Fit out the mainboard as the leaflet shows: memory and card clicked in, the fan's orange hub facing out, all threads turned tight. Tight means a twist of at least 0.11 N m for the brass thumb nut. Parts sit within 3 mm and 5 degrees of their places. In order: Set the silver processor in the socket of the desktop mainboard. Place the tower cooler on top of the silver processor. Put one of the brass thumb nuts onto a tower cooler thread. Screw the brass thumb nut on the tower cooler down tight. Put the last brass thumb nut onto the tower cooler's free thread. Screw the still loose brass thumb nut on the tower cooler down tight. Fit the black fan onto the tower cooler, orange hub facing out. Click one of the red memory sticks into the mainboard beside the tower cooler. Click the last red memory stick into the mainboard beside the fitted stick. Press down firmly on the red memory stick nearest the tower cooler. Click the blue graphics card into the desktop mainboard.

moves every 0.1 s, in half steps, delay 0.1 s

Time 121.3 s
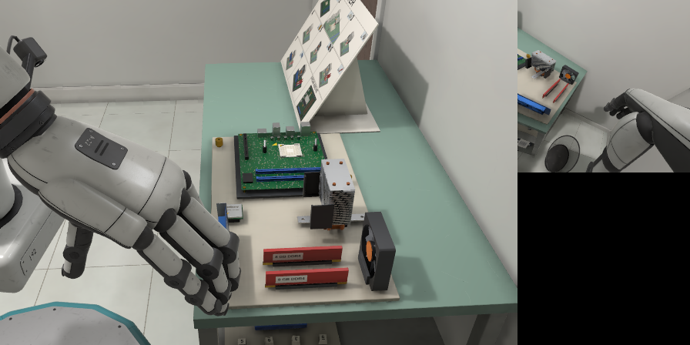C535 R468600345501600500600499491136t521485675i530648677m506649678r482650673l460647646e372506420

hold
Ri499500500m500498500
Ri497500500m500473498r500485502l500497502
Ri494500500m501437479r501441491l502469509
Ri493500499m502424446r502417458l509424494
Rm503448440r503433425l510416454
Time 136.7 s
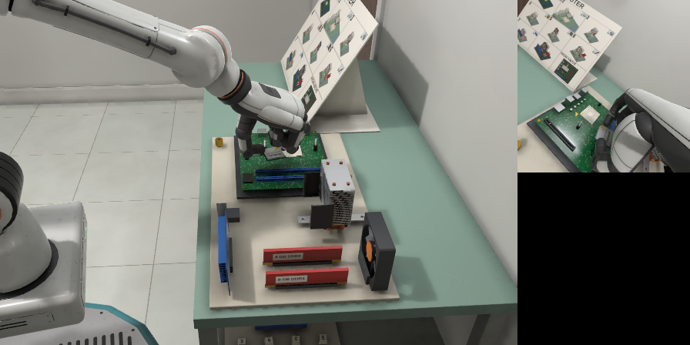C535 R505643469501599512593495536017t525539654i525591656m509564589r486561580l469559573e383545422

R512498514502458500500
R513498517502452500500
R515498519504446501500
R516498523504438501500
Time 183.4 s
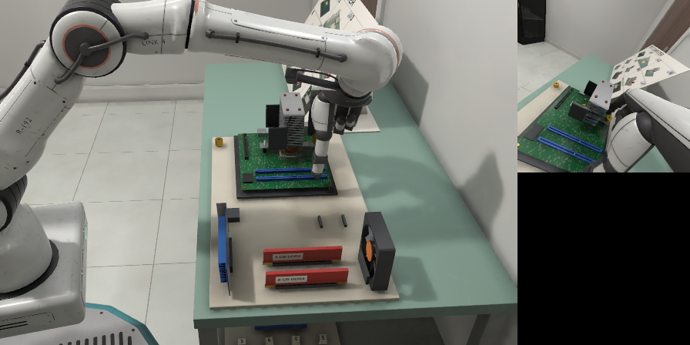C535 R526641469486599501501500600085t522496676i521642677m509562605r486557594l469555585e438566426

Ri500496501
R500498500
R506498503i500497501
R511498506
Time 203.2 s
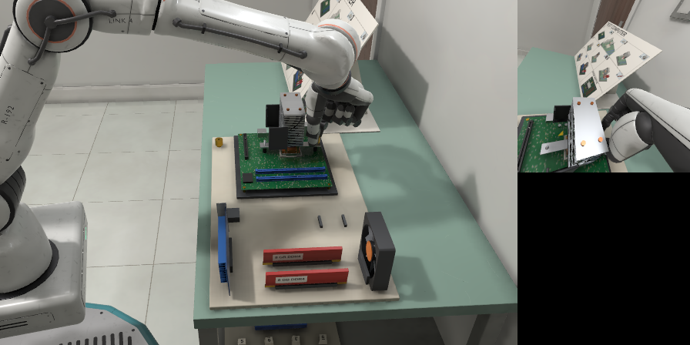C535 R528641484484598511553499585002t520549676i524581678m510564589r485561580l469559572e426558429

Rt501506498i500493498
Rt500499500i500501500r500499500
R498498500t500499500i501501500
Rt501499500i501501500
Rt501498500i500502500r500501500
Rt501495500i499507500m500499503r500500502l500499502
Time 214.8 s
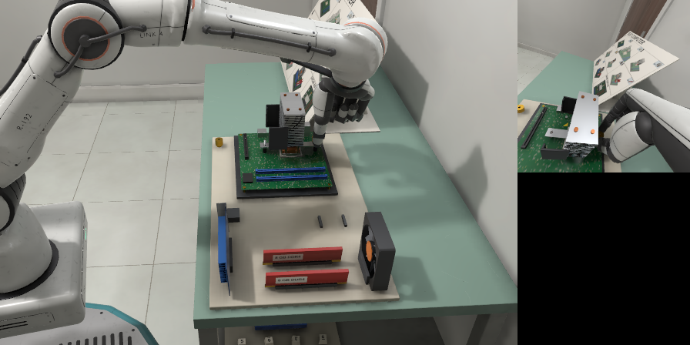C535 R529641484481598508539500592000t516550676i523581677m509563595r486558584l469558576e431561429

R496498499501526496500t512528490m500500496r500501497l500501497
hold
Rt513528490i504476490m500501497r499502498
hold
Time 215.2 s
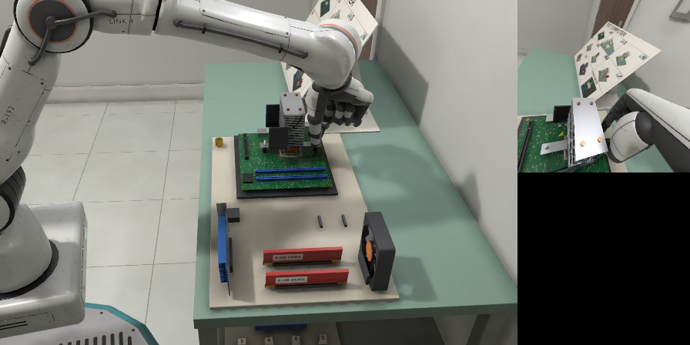C535 R529641484484598511553499585000t515551676i523581677m509563590r486559580l469559572e426558429

R496498501500500500500t510521493i503482493
Rt503507498i501494498m500499501r500499500
Rt500499500i500501500r501499501
Rt501499500i500501500
R498498500t501498500i499501500
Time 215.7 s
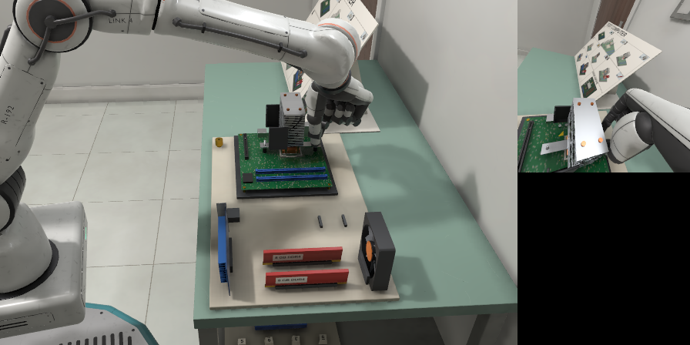C535 R528641484484598511553499585003t514548676i523583678m510563590r487559580l469559572e426558429

Rt501498500i499502500
Rt501497500i499504500
Rt501497500
Rt502497500m500500503r499499503l500499502
Rt504498500i500502500m500499507r499499505l501496504
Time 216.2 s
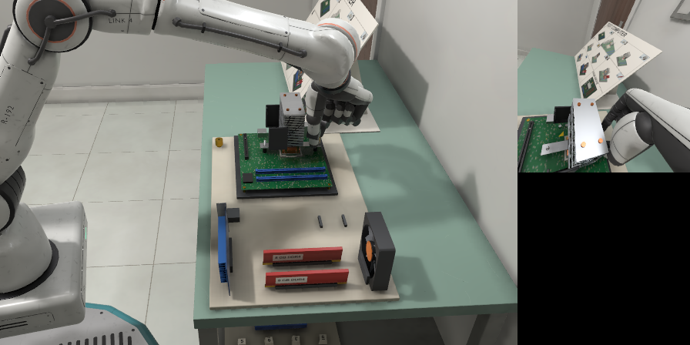C535 R528641484484598511553499585009t516545676i522587678m510563590r487559580l469559572e426558429

Rt504499501i500502500m500499505l501497507
Rt503500501m499499510r500499509l501499504
Rt502500501r500499507l500500503
Rt502500500m499500506r500500506l500500502
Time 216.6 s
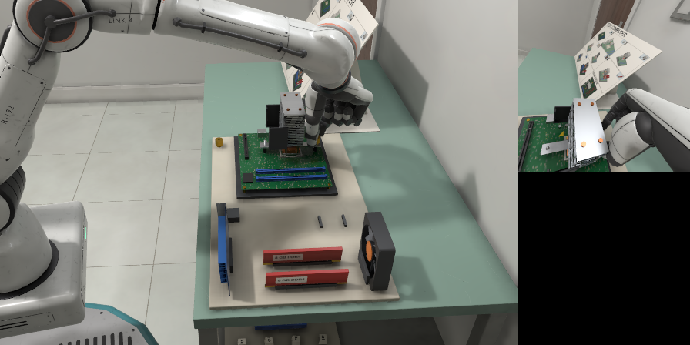C535 R528641484484598511553499585011t520543677i522589678m509561600r486557589l469556579e426558429

R498498500500498500500m500501502r500500502l501500502
R498498500500496500500l501500502
R500498500500488500500l501500502
R500498500500468500500l500500502
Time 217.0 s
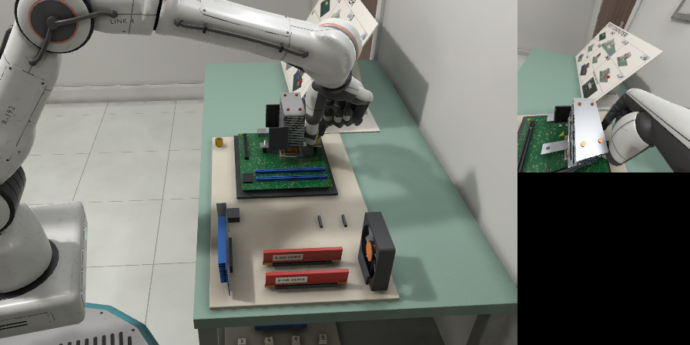C535 R528641484483598511550499586011t521543676i522589678m509562604r486557593l470556581e428559429

R500500500500448500500m500500501l500500502
R502500500500438500500r500500501l500500502
R500500502500434500500i499500500m500500501
R497500504500436502500
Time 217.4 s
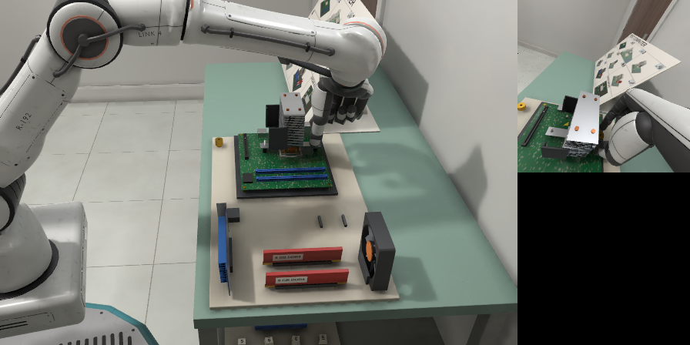C535 R529641484482598503514499599011t521543676i522589678m509562604r486557593l470556584e442570431

R498498502500444502500t500502500i500499500
R498498502500458502500t500504500i500496500
R498500502500472502500t500504500
Rt500504500i500496500
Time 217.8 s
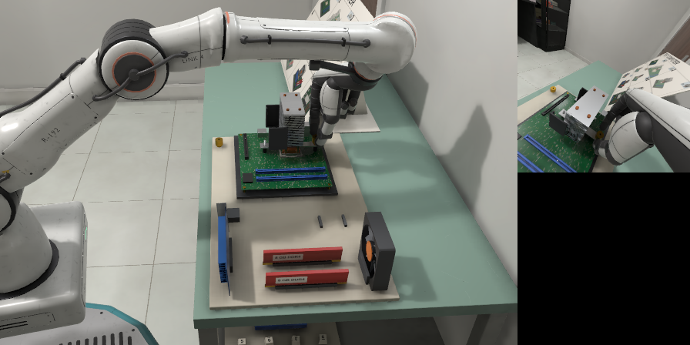C535 R529641484483598497478500597007t521546676i522587678m509562605r486557594l470556584e452582435

Rt500504500i501496500
R496498499500500502500t500499500i501496500
R498498500i500496500
Rt501510497i501492497m500500499r500500499l501500499
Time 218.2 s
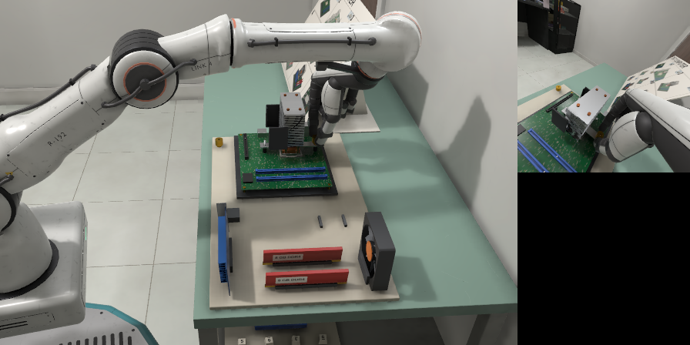C535 R528641484482598496474500597004t521547677i523583678m509562605r486557594l470556584e453584435

R498498498500504500500t502522494i503482493m500500496r500500496l501500496
R498498498500520500500t503529490i505474489m500500495
R499498496500538500500m500500495r500500496l501501496
R497496495500554500500t504528490m500500495r500500496l501501496
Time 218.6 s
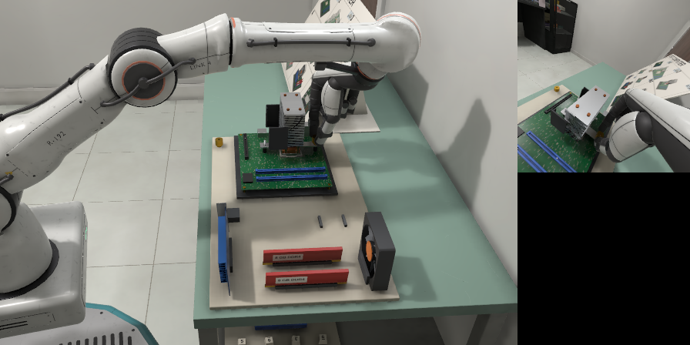C535 R529641484481598497484500599000t520550676i524581678m509562600r486557590l470556581e449578434

R496496497500562498500m500500496r500500496
R496496497501564496500t508527490m500500496r500501496l500501497
R498498498503562496500m500500496r500501496l500501497
R498498498503554496500t512527490m500500496r499501496l500501497
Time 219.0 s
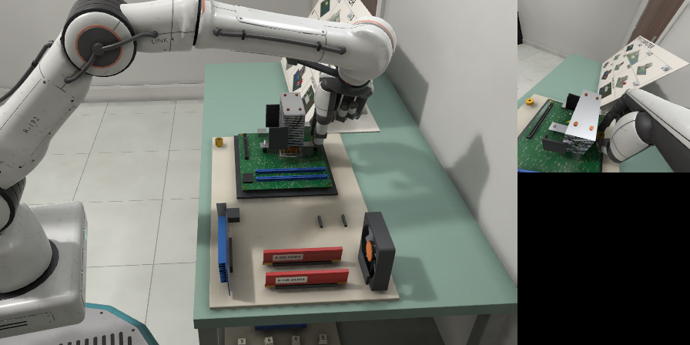C535 R528641484481598505528500596000t515550676i525581678m509562595r486557585l470558576e434563430

R496498497500546498500m500500496r499501497l500501497
R496498499500528498500
Rt513526491m500502498r500502498l500501498
hold
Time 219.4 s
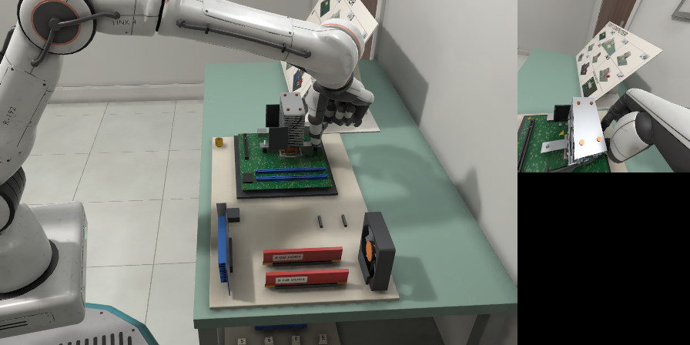C535 R529641483483598511553499585000t515551675i525581678m509562590r486558581l469559573e427558429

Rt515526491m500501499r500502499
Rt511520494i501481493
Rt504507498i500493498r499500500
Rt499500500i500501500r500499500
Rt500499500i501501500m500500501
Rt501499500i500502500
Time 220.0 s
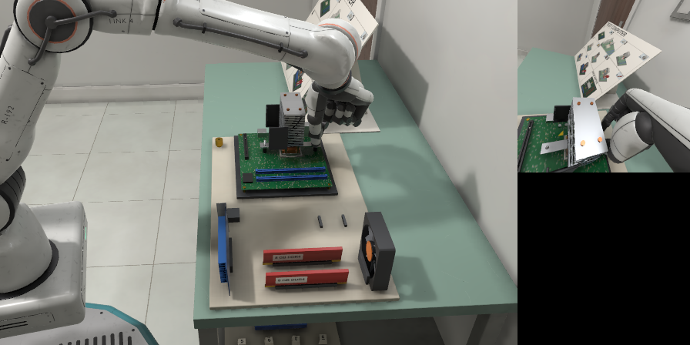C535 R528641484484598511553499585002t514549676i525583678m509564589r486559580l469559572e426558429

Rt501498500i500502500
Rt502496500i499505500m500499502r500499502l500499502
Rt505495500i498504500m500500503r500499505l500499504
Rt505496501i498504500m500499510r500499505l500498504
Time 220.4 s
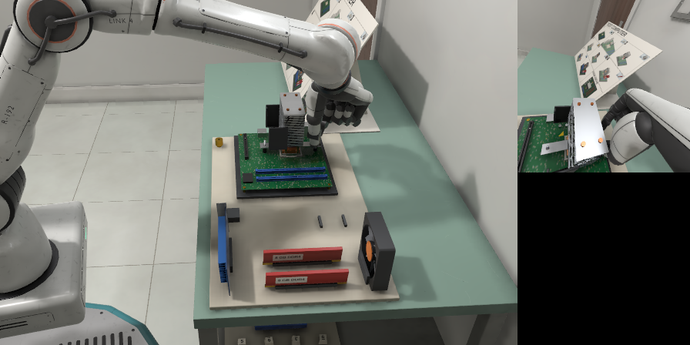C535 R528641484484598511553499585009t516545676i524587678m509563592r486558582l469558574e426558429

Rt504498501i498502500r500499509l501498507
Rm500500504l500500505
Rt502500500m499500503r500500506l500500504
Rm499500503l500500502
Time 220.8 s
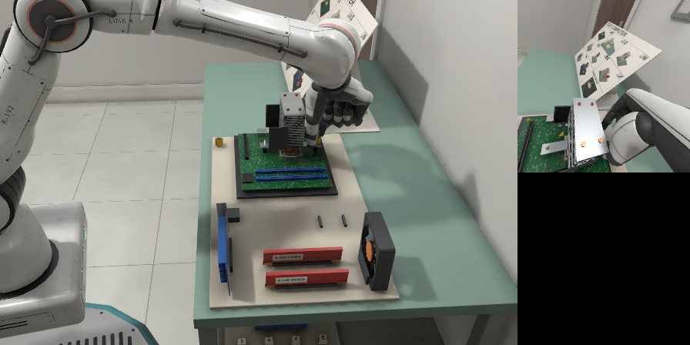C535 R528641484484598511553499585012t520543677i522589678m509562600r486557591l469557581e426558429

Rr500500502l501500502
R498498500500498500500t501500500m500500503l501500502
R498498500500496500500m500500503l501499502
R500498500500490500500t501497500i499503500
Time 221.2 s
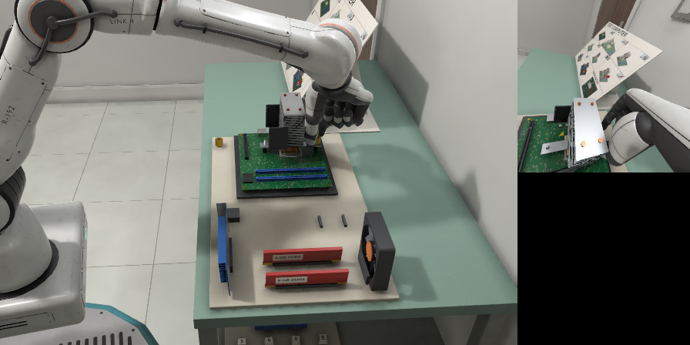C535 R528641484483598511551499586011t521543676i522590678m509562604r486557593l470557583e427558429

R500496500500474498500t500494500i499505500l500499501
R500492500500462500500t500497500i499503500m500500501
R500470500500472500500t500496500i500505500
R498446500499488496500
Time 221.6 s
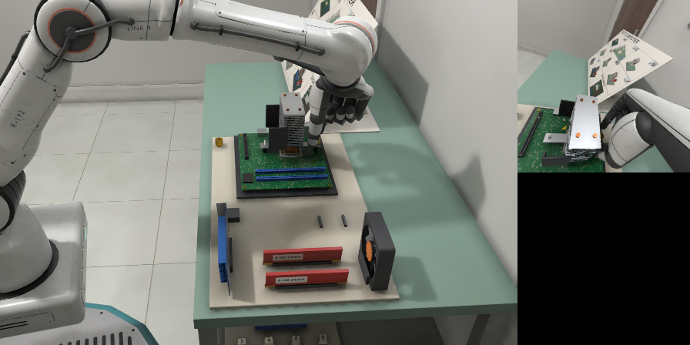C535 R529639484482598507533499594018t522538676i522594678m509562606r486557593l470556584e433563430

R494412499496490487500t500498500
R490392500494486477500
R477384504492482468500
R457392510492480466500
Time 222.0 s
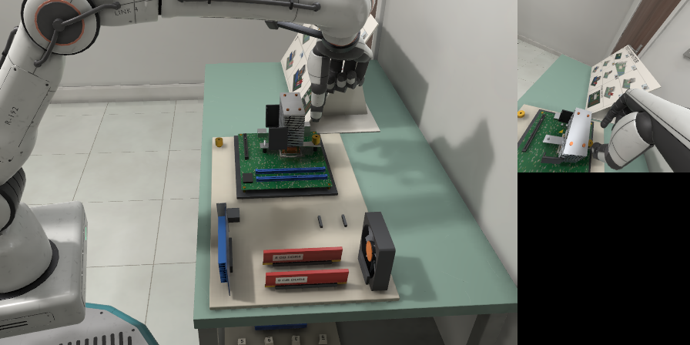C535 R527618484499600502523498597021t522537676i522597678m509562606r486557593l469556584e424557429

R430426516494480468500
R411460518495482471500
R401488520495482471500
R399514520498482469500
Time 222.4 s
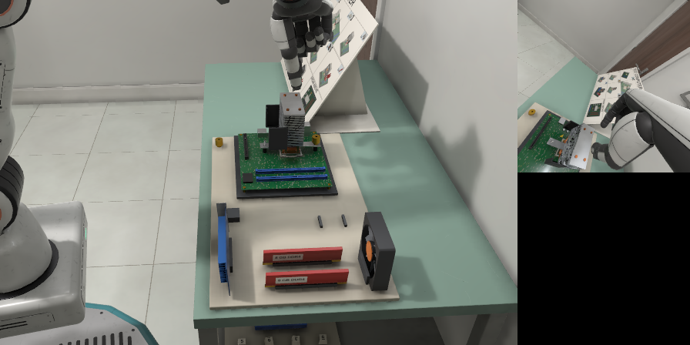C535 R511607488523597499509499600021t522537676i522597678m509562606r486557593l469556584e400547427

R403542519500480469500
R420574514500480467500
R439602511500480467500
R456614506502482470500
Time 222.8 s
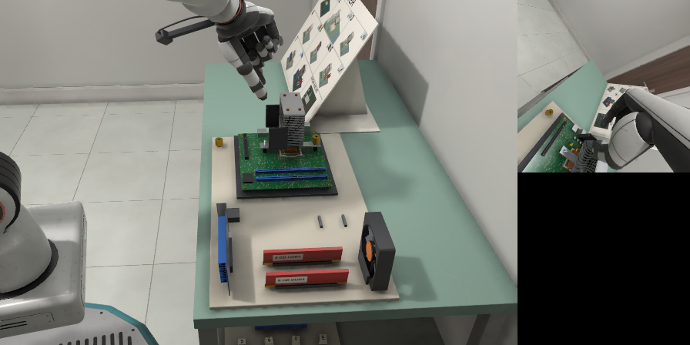C535 R495622492547588504494499600021t522537676i522597678m509562606r486557593l469556584e377545420

R467610500503484474500
R476592500502486480500
R484562499503490486500
R492532499
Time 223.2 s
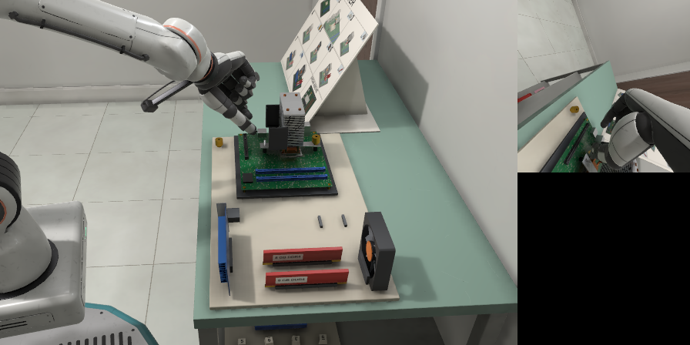C535 R490641493560579510484499599021t522537676i522597678m509562606r486557593l470556584e374545419

R498508498500498498500
hold
hold
B498501500
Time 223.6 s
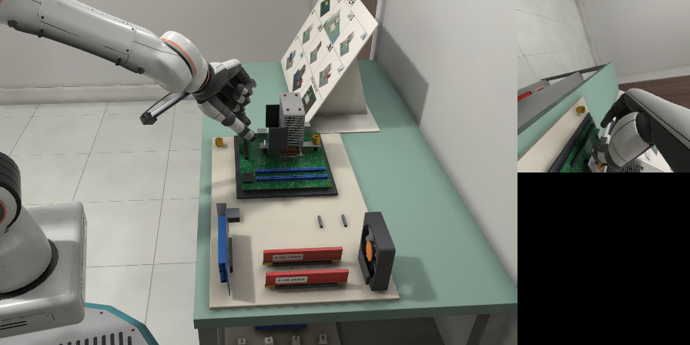C535 R490642492561578511483500599021t522537676i522597678m509562606r486557593l470556584e374545419

B488504500
B474510499
B462514498
B459515498
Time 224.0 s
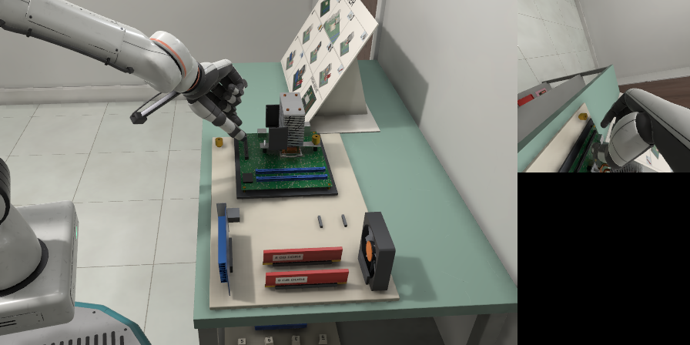C535 R480642493561579511483499599021t522537676i522597678m509562606r486557593l470556584e364545420

B466512498
B481507499
hold
hold
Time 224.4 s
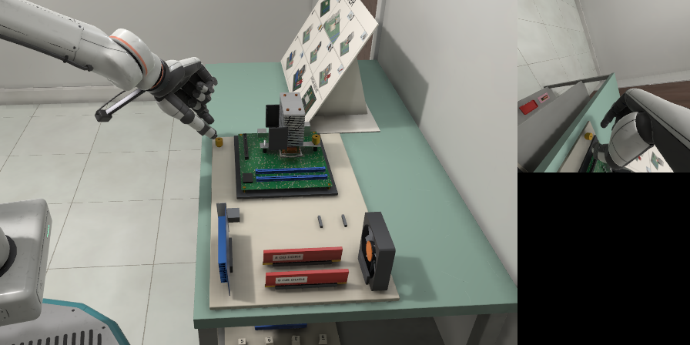C535 R470641494561578510484500599021t522537676i522597678m509562606r486557593l470556584e353545421

hold
hold
hold
R504512503
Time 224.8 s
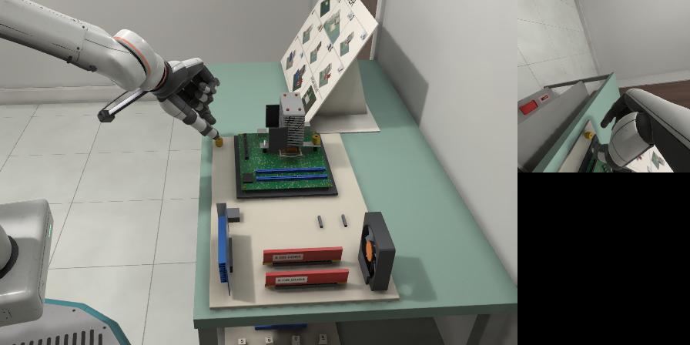C535 R471642494561579510484500599021t522537676i522597678m509562606r486557593l470556584e354545421

R509528506
R513538506500502502500
R513534504
R512530502
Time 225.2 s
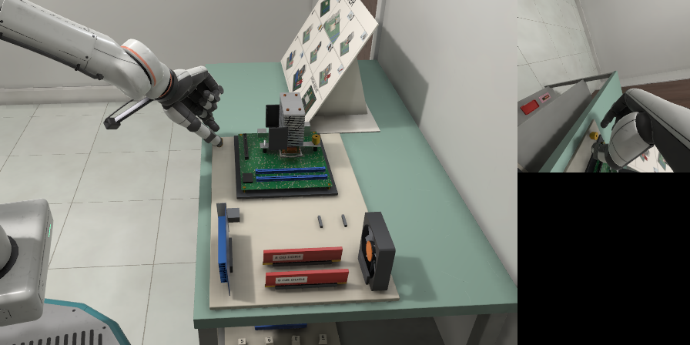C535 R473649495560579509485500599021t522537676i522597678m509562606r486557593l470556584e360545424

R508520501
R504510499
hold
Ri499500500
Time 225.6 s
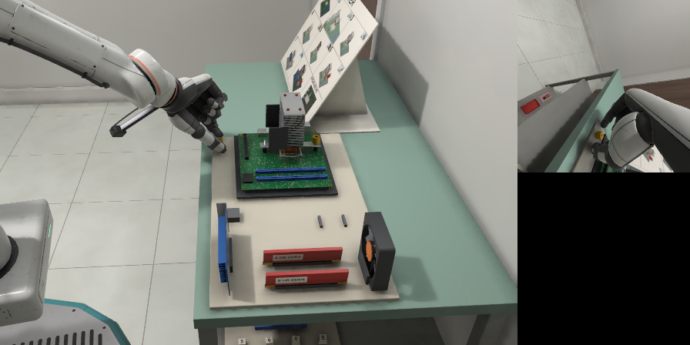C535 R474652496560579510485500599021t521537676i522597678m509562606r486557593l470556584e363545425

Rt500502500i499498500
Rt500504500i500496500
Ri500495500
Rt500504500i500495500
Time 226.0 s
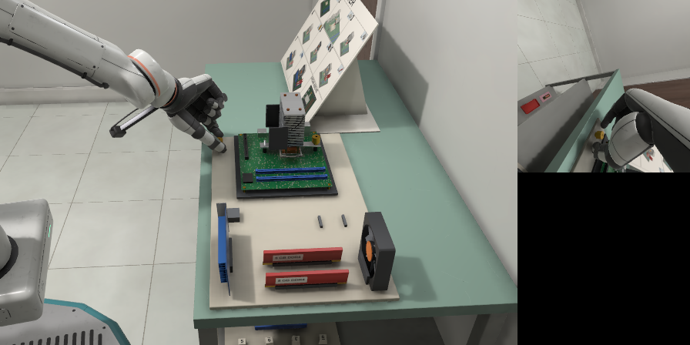C535 R474652496561579510485500599018t521540676i521595678m509562605r486557593l470556584e363545425

Rt500504500i500494500
Ri500494500
Rt500504500i501493499
Rt500503500i501492499
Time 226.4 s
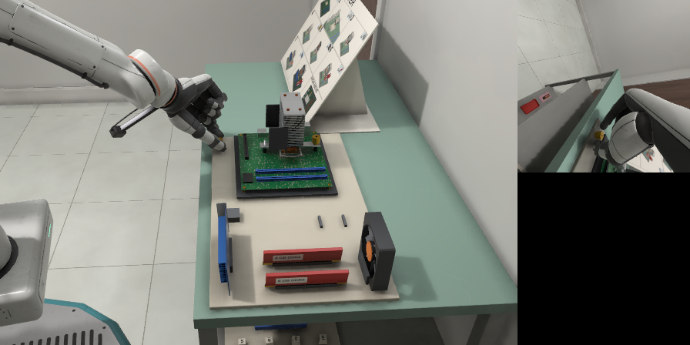C535 R474652496561579510485499599011t521544676i521591679m509562605r486557593l470556584e363545425

Rt500504500i501492499
Rt500504500i501494500
Rt500504500i501493500
Rt500504500i501493499
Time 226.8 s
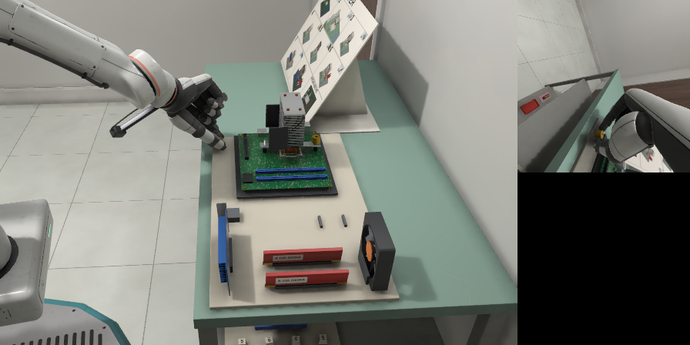C535 R474651496561579510485499599004t521548677i522586679m509562606r486557593l470556584e363545425

R500502498t500504500i501491499
Rt500504499i501492498m500500499
Rt501510496i502485495m500500496r499501497l501500497
Rt502517494i504479492m500499495r500500496l501501496
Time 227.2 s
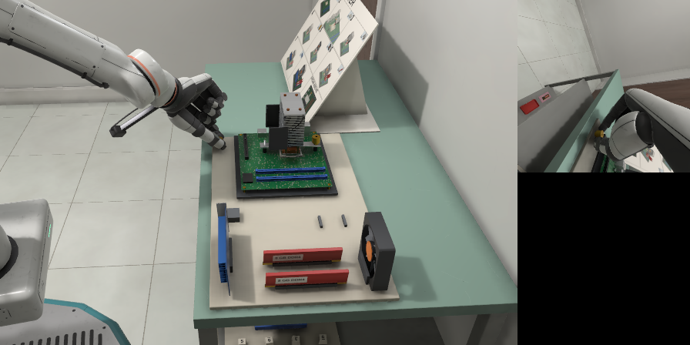C535 R474651496561579510485499599002t521549677i522583679m509562604r486557593l470556584e363545425

Rt502518494m500500495r500500496
Rt502518494m500500495r500500496l501501496
Ri503481493m500500496r500500496
Rm500500496r500501496l500501497
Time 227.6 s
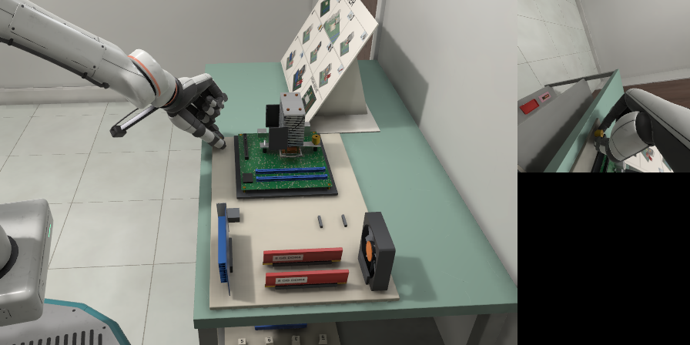C535 R474651496561579510485499599000t522550676i523582679m509562598r486557587l470557578e363545425

Rm500500496r500501496l500501497
hold
Rm500500496r499501496l500501497
hold
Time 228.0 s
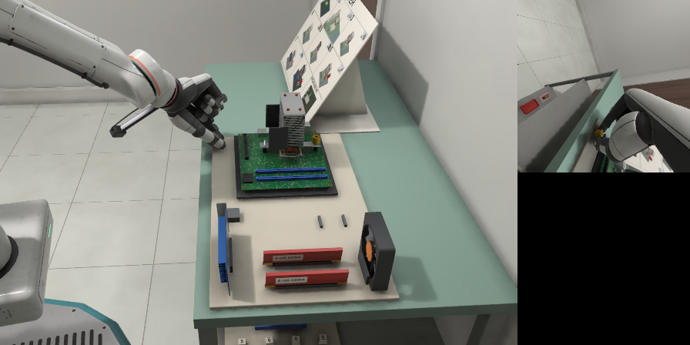C535 R474651496561579510485499599000t522551676i522582679m509562593r486558583l470558575e363545425

R500494498m500501496r499501497l500501498
R501478496
R512460492t501513496i502485495m500501498r500502498l500501499
R534454480t501507498i502491497
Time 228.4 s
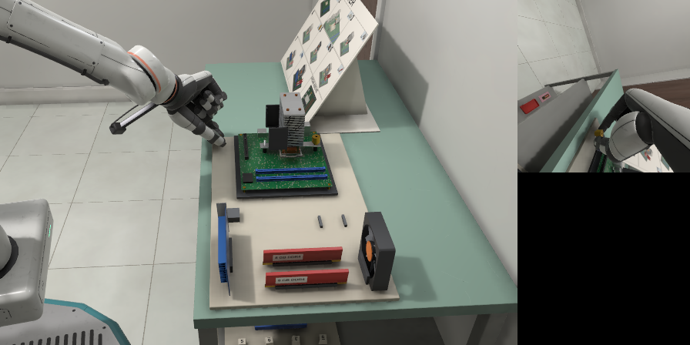C535 R475647495561579510485500599001t522551676i523581678m509564590r486559580l469560573e361545424

R559456468r500502499
R576460459t501509498i502490497
R583462454t501512497i501488496
R577466455t502514496i502486496
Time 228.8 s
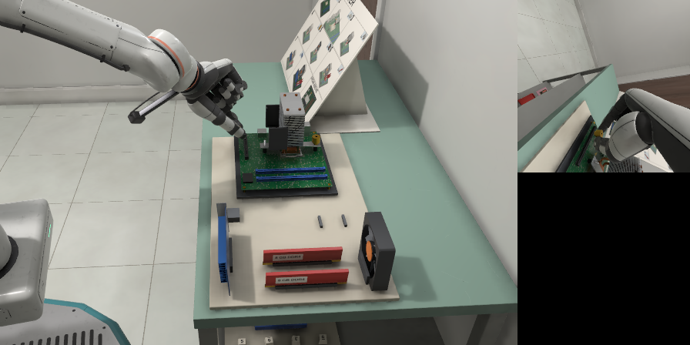C535 R490638487560579510484499599002t522550676i523581678m509564589r486561579l469560572e369545426

R561474464t502516495i503484495
R534492480t502518495i503482494
R512506492500502498500t502517495i502483494
R502508498t502515496i502485495
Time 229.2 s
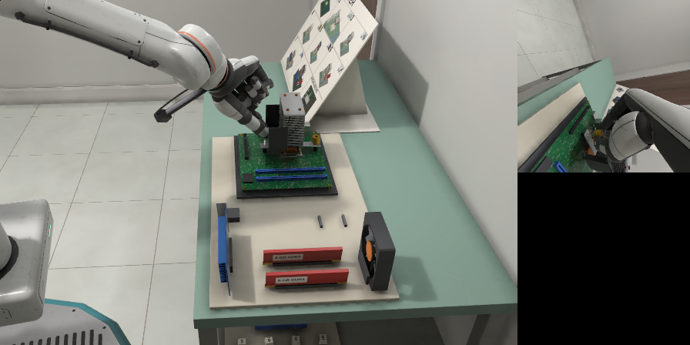C535 R499636482560579510485499599000t522551676i523581679m509564589r486561579l469560572e375546426

R500504498t501509498i501490497m500501499
R500502498t501507498i501492497
hold
R500502498
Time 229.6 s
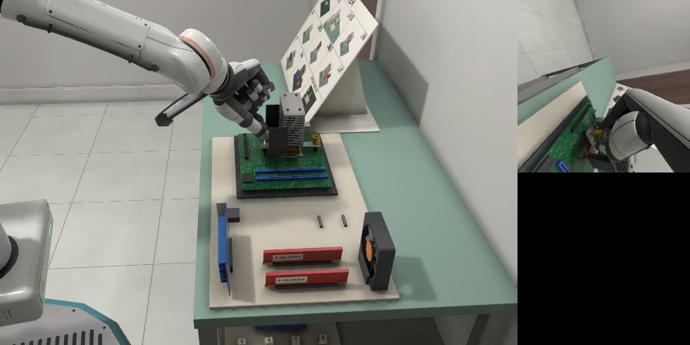C535 R500637482561579510485499599002t522549677i523581678m509565588r486561579l469560572e376546426

hold
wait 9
R500498498
hold
hold
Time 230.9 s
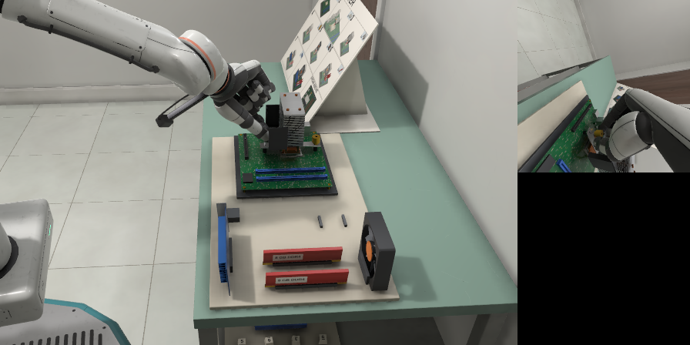C535 R500638482561579510485499599002t522549677i523581678m509565588r486561579l469560572e376546426

hold
R504504501500504500500
R508508503500508500500t501509497i501492498m500499501
R504510503500506498500
R500508500t501510497
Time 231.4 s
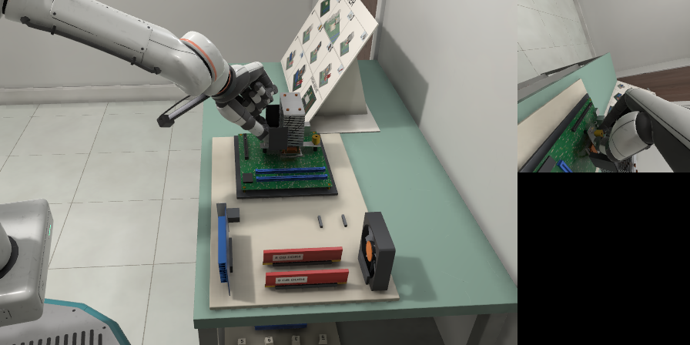C535 R501639482561579507489499599001t522550676i522582679m509564589r486561579l469560572e377546427

Rt501508498
Rt502510498i502489497
Rt503511497i502487496
Rt503513496i502485495
